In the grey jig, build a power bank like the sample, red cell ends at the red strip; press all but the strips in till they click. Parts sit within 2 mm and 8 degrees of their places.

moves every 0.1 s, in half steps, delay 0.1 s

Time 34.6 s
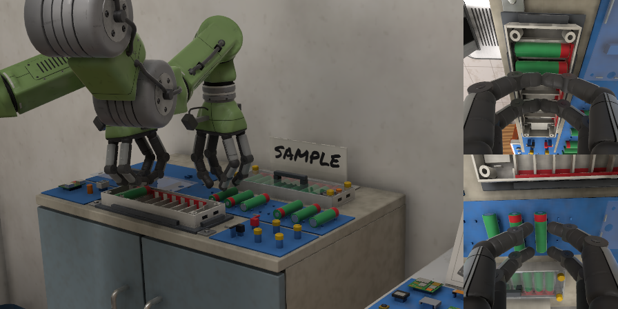C514 R492595582500600500423500564017t518484647i518516647m482516646r482484646e465542510 L456595576513599489564500577000t518507630i518495630m482494631r482506631e383546543

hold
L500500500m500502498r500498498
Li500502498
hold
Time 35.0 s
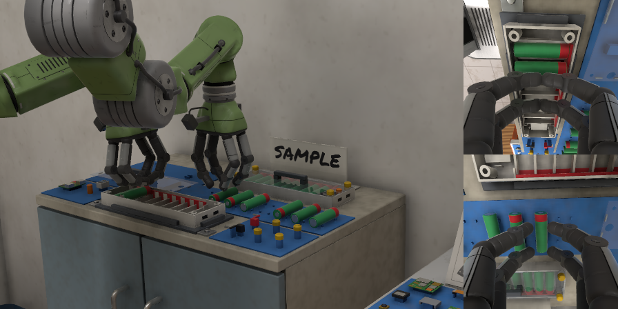C514 R493595582500600500423500564017t518484647i518516647m482516646r482484646e465542510 L456596576513599489564500577000t518507630i518494630m482494630r482507630e383546543

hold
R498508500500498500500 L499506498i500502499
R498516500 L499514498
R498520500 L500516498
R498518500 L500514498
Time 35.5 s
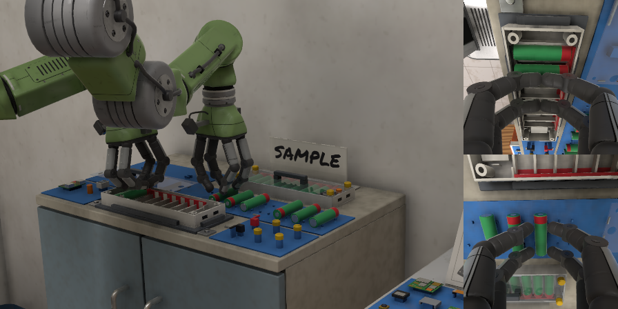C514 R492598582500600500423500563017t518484647i518516647m482516646r482484646e465542510 L456598576513599489564500577000t518507630i518494630m482494630r482507630e383546543

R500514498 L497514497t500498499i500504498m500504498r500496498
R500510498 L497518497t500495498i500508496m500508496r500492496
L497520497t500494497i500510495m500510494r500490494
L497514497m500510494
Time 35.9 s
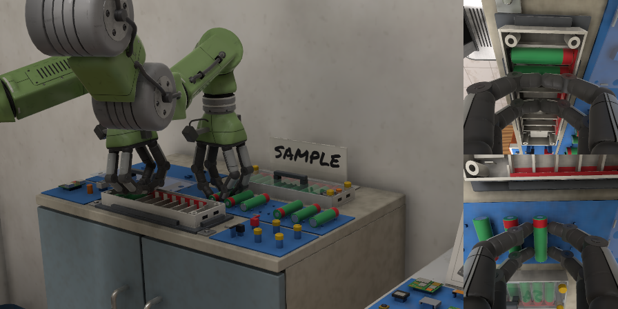C514 R492600582500600500423500563017t518484647i518516647m482516646r482484646e465543510 L456600576513599489564500577000t518506629i518495629m482494630r482506630e382547543

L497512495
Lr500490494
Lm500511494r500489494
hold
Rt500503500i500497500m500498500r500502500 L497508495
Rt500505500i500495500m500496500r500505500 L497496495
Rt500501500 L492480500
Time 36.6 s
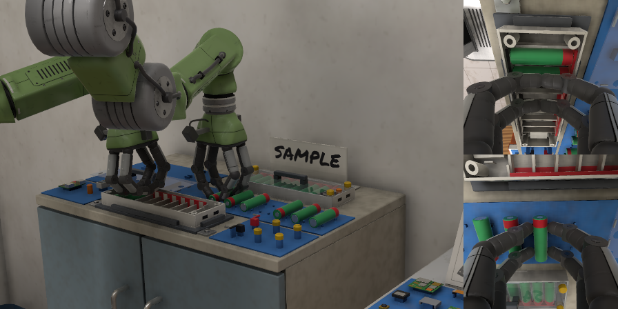C514 R492600582500600500423500563016t518484647i518516647m482516646r482484646e465543510 L456600576513599490564499577000t518506628i518495628m482494630r482506630e382547542

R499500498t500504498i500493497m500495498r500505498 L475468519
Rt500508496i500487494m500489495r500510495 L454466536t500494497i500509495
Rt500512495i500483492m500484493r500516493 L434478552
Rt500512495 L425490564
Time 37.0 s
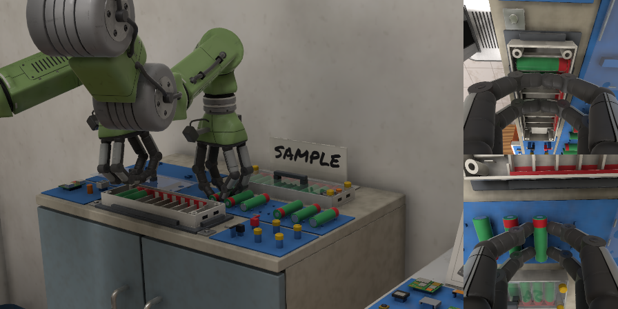C514 R493601582500600500423500563013t518485647i518514647m482514646r482486646e465543510 L450595580513598489564500577000t518506629i518495629m482494630r482506630e381546542

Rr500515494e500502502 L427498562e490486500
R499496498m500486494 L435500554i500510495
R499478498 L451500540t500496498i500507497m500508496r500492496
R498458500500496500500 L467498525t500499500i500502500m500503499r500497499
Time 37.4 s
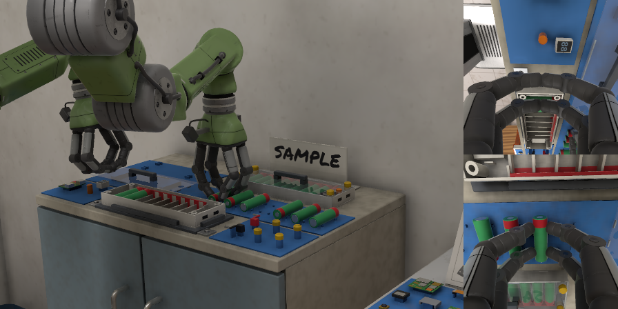C514 R492600582500600500423500563012t518486646i518514646m482514646r482486646e465543510 L435593594514598489564500577000t518506630i518495629m482494630r482506630e378543542

R488450497500476500500 L483498512t500500499i500501499
R479454495500454500500 Lt500500499m500502498r500498498
R471470493500430500500
R467486492500412500500
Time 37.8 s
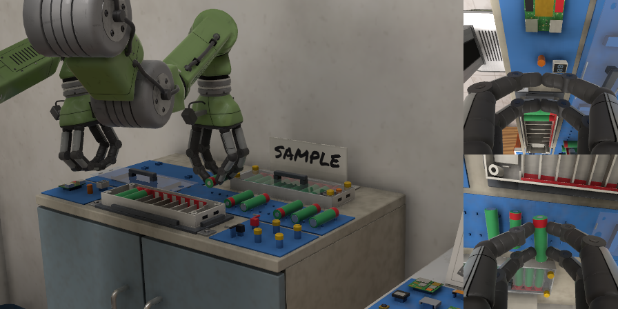C514 R490591582500600500413500549012t518486646i518514646m482514646r482486646e464542510 L430593597513598489564500577000t518507630i518494630m482494631r482506631e378543542

R463496493500406500500
R463500493500406500500
R461500490498404500500
R461498490500404500500
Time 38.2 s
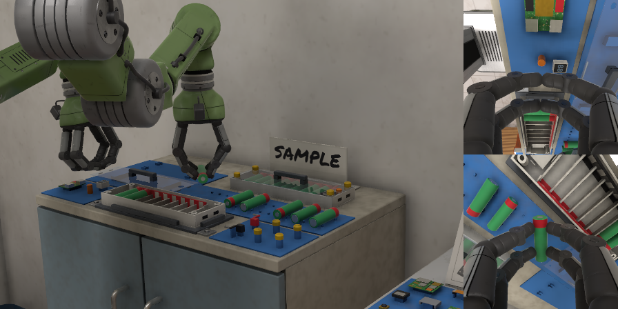C514 R482589580500600501402500482012t518486646i518514646m482514646r482486646e461541507 L431593597513599489564500577000t518508630i518494630m482494630r482506630e378543542

R461498492500404502500 Lr500498499
R461500490500406500500 Lm500502499
R463500491500406500500
R463498493500404500500
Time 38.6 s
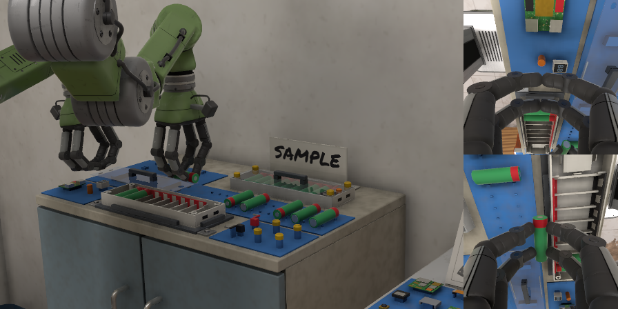C514 R474589579500600500439500421012t518486646i518514646m482514646r482486646e458540504 L431593597513599489564500577000t518508630i518494630m482494630r482507630e378543542

R461498492500404500500
R461500490500406502500
R461498490500406502500
R463500491502406500500
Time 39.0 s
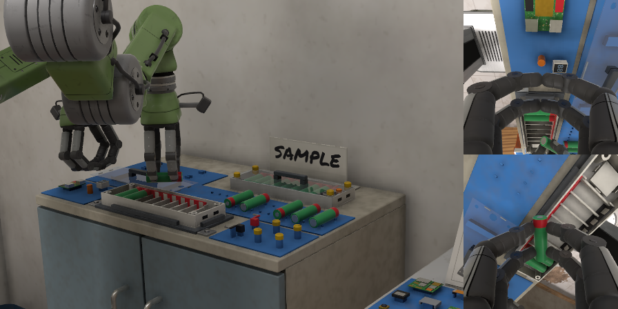C514 R465589577500600500507500400012t518486646i518514646m482514646r482486646e455539502 L431593597513599489564500577000t518508630i518494630m482494630r482507630e378543542

R467502492502410500500
R471504493500418500500
R479512495500444500500
R486518497500474502500 Li500502499
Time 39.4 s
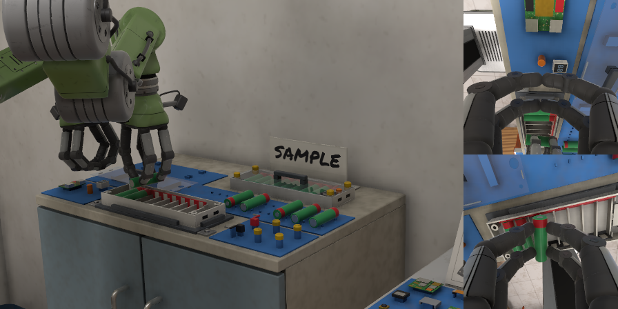C514 R458590576500600500568500427012t518486646i518514646m482514646r482486646e453537500 L431593597513599489564500577000t518508630i518494630m482494630r482507630e378543542

R493514496500490502500
R499504498
hold
hold
